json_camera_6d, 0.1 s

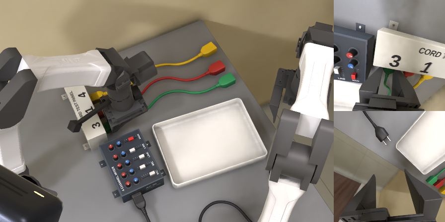R 294 29 1131, 1 50 86, -95 -26 16, 75. L -143 39 1244, 6 47 88, -47 -77 44, 25. Camera 1120, -3 -50 -87
{"right": {"position": [0.294, 0.029, 1.131], "rotation": [-0.308, 0.823, -0.478, -0.951, -0.262, 0.162], "gripper": 0.075}, "left": {"position": [-0.143, 0.039, 1.244], "rotation": [-0.883, 0.435, -0.176, -0.465, -0.766, 0.443], "gripper": 0.025}}

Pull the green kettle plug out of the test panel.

{"right": {"position": [0.294, 0.029, 1.131], "rotation": [-0.308, 0.823, -0.478, -0.951, -0.262, 0.162], "gripper": 0.075}, "left": {"position": [-0.142, 0.040, 1.244], "rotation": [-0.893, 0.419, -0.167, -0.447, -0.774, 0.448], "gripper": 0.015}}
